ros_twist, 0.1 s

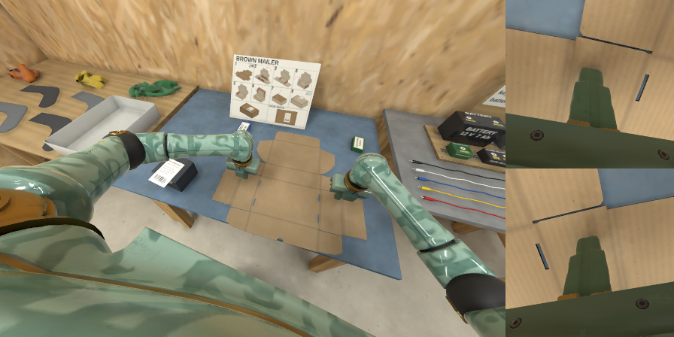R 518 -158 34, 14 2 -99, 11 -99 -1, 0. L 475 199 30, 14 1 -99, 10 -99 0, 0. Base. Camera 129 28 600, 55 22 -80, 37 -93 0

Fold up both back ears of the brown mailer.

right_twist: {linear: {x: -0.019, y: -0.008, z: -0.100}, angular: {x: 0.00, y: 0.00, z: 0.00}}
right_gripper: {position: 0.000}
left_twist: {linear: {x: 0.000, y: 0.000, z: -0.080}, angular: {x: 0.00, y: 0.00, z: 0.00}}
left_gripper: {position: 0.000}
cmd_vel: {linear: {x: 0.000, y: 0.000}, angular: {z: 0.00}}
